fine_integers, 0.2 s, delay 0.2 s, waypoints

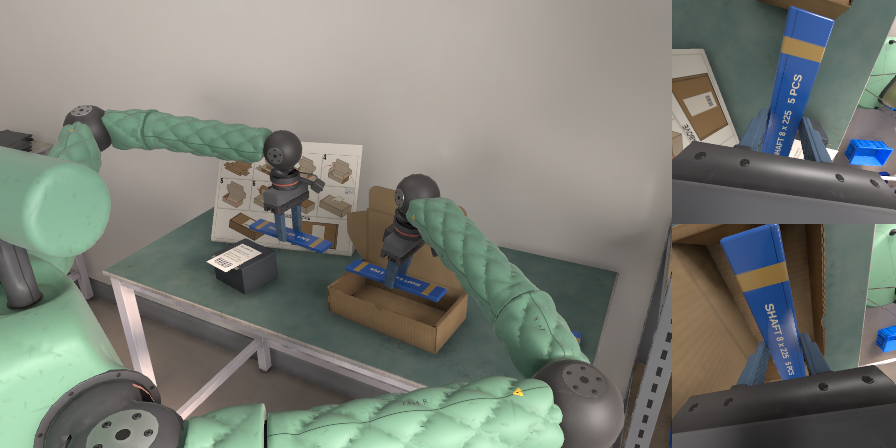R 738 -26 110, -5 22 -97, -98 -22 0, 44. L 663 257 142, 0 0 -100, -98 -22 0, 44. Camera -15 -739 770, 57 69 -45, 76 -65 -4
73772,-2601,11024,-23325,18676,2637,4363,66332,25713,14231,-24550,19601,21,4375

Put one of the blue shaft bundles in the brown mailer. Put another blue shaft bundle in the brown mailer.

73637,-2742,6477,-23164,18854,2612,3360,66323,25687,14379,-24554,19580,30,3379
